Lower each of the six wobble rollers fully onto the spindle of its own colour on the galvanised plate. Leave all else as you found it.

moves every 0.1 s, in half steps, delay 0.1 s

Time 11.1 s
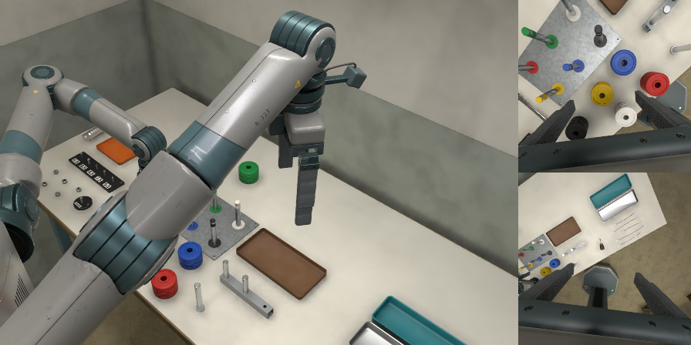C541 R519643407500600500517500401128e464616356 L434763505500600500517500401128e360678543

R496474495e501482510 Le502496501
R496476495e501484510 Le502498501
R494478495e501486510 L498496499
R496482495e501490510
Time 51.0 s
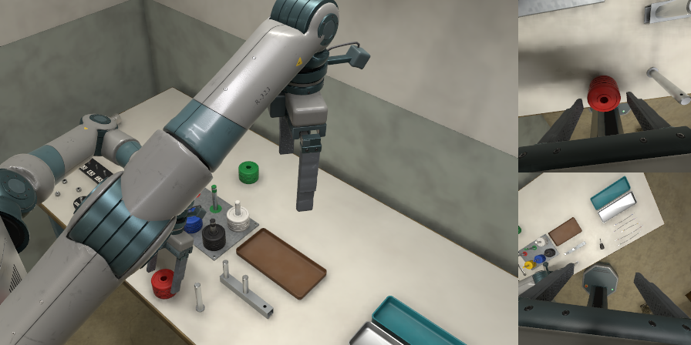C541 R519637407500600500517500401128e464610356 L438786466479595477574501433091e389715536

L498522499
hold
hold
hold
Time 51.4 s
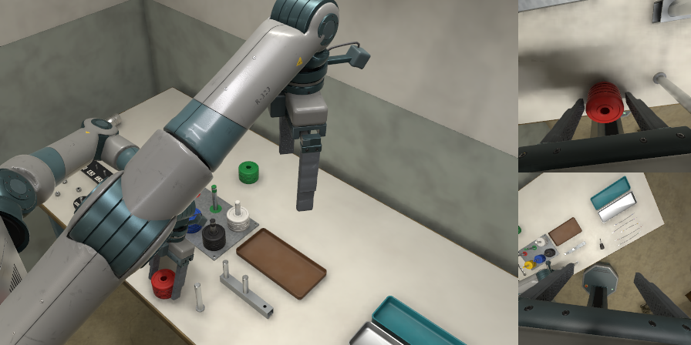C541 R519637407500600500517500401128e464610356 L438791466479595477574500433087e388716536

L499498498500500500460
L499498498500500500460
L499498496500500500460
L499498496502500499490
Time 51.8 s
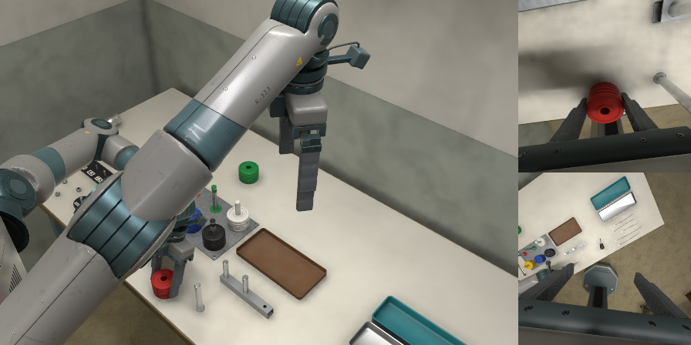C541 R519637407500600500517500401128e464610356 L438791466479595477574500433070e389716536

L499498496500500500490
L499498498500500500490
hold
hold
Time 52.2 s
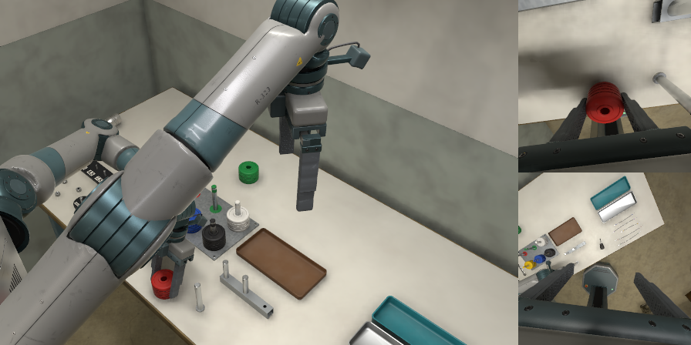C541 R519637407500600500517500401128e464610356 L438791466479595477574500433070e389716536

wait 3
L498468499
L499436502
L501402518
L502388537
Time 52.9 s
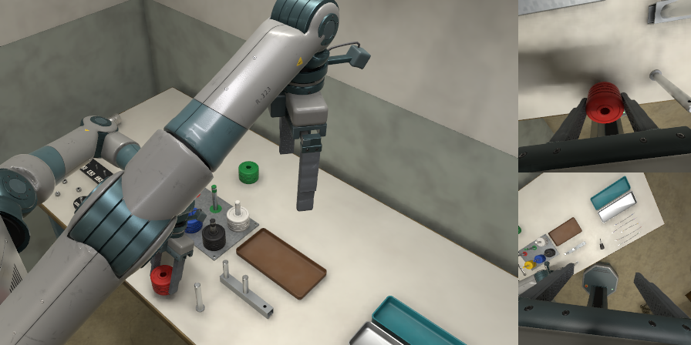C541 R519637407500600500517500401128e464610356 L438782467479595477574500433070e388712537

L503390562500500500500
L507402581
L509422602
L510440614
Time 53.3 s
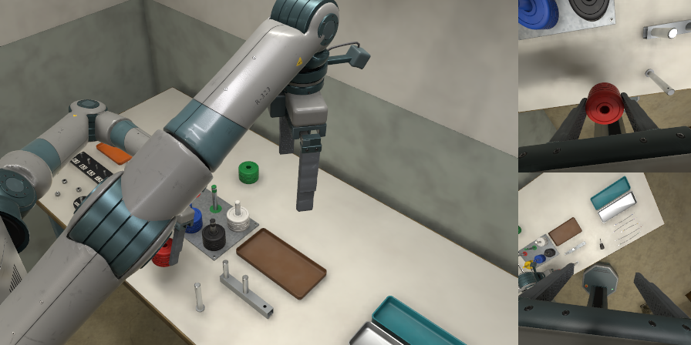C541 R519637407500600500517500401128e464610356 L440765480479595477574500433070e382700541

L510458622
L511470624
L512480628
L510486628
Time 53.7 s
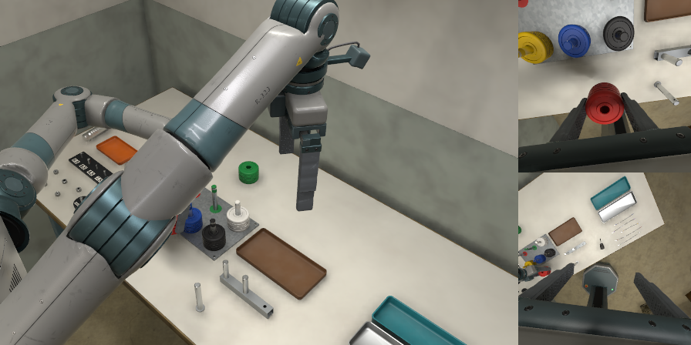C541 R519637407500600500517500401128e464610356 L442759502479595476574500433070e375693543

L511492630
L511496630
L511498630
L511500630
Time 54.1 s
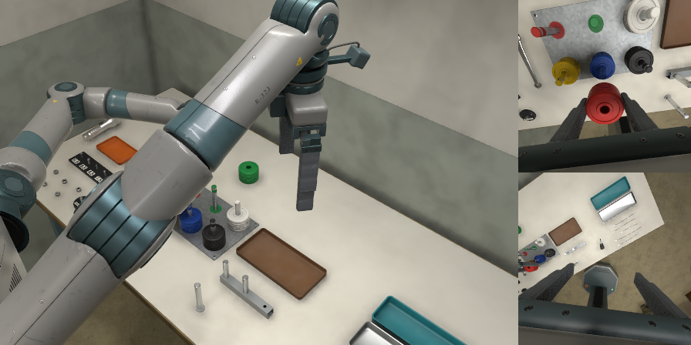C541 R519637407500600500517500401128e464610356 L444758526479595476574500433070e373691543

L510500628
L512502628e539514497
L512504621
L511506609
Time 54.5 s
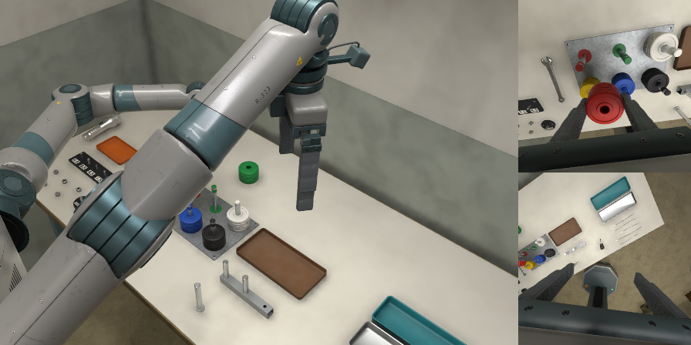C541 R519637407500600500517500401128e464609355 L446759549479595476574499433070e378693543

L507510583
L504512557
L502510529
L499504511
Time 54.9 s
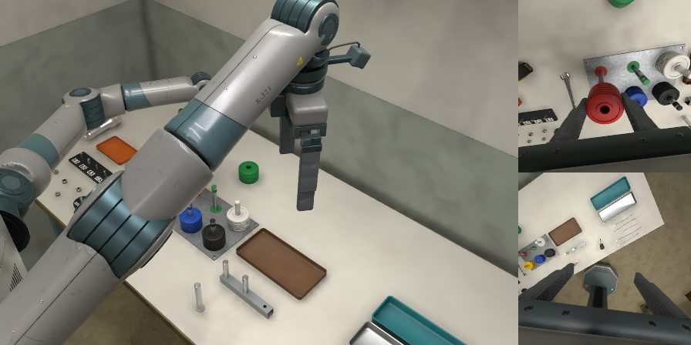C541 R519637407500600500517500401128e464609355 L447761561479595477574500433070e383695542

hold
hold
hold
L501500498505500494500
